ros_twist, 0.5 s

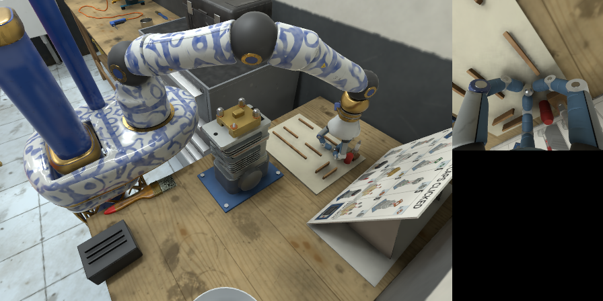R 519 -375 11, 0 1 -100, 37 -93 -1, 19, tips 0 -17 132, 16 9 133, -15 9 133. Base. Camera -60 -644 622, 35 58 -73, 83 -56 -4

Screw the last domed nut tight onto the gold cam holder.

twist: {linear: {x: 0.000, y: 0.000, z: 0.000}, angular: {x: 0.00, y: 0.00, z: 0.00}}
gripper: {position: 0.000}
thumb: {thumb_x: 0.000, thumb_y: 0.004, thumb_z: 0.000}
index: {index_x: -0.007, index_y: -0.003, index_z: -0.002}
middle: {middle_x: 0.008, middle_y: -0.003, middle_z: -0.002}
cmd_vel: {linear: {x: 0.000, y: 0.000}, angular: {z: 0.000}}
